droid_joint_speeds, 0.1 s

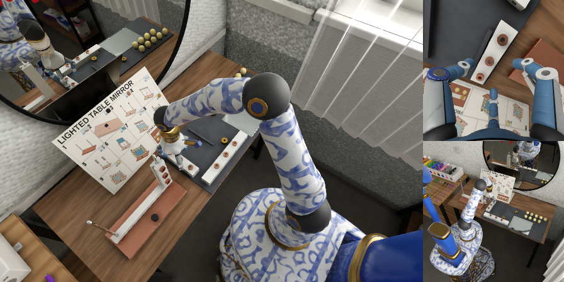R joints 17 35 26 103 -21 47 -69, 524 25 90, 1 -1 -100, 2 100 -1, 75, tips 0 -45 147, 39 23 146, -39 23 146. Torso joints 469. Base. Camera 171 277 905, 30 -41 -86, -80 -60 0

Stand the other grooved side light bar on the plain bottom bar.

[-0.11, 0.20, -0.11, 0.08, -0.13, -0.28, 0.13, 0.48, 0.000, 0.000, 0.000, 0.000, 0.000, 0.000, 0.000, 0.000, 0.000, 0.000, 0.000, 0.000, 0.00]
